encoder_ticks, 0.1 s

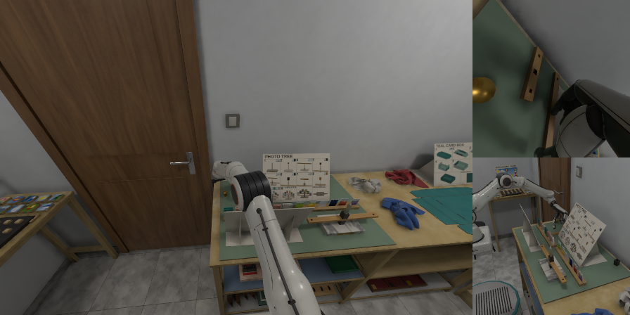R joints -14 53 69 -75 78 36, 746 -8 40, -36 -48 -80, 85 -51 -7, 50, tips 21 18 177, 20 116 178, 9 62 105, -14 57 94, -30 55 84. Torso joints 527. Base. Camera 31 148 775, 84 -8 -53, -9 -100 0
1885,2652,2831,1199,2934,2456,50,21,18,177,20,116,178,9,62,105,-14,57,94,-30,55,84,527,0,0,2048

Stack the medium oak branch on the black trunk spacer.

1867,2665,2810,1204,2954,2446,49,21,18,177,22,115,178,9,62,105,-14,57,93,-30,55,84,526,0,0,2048
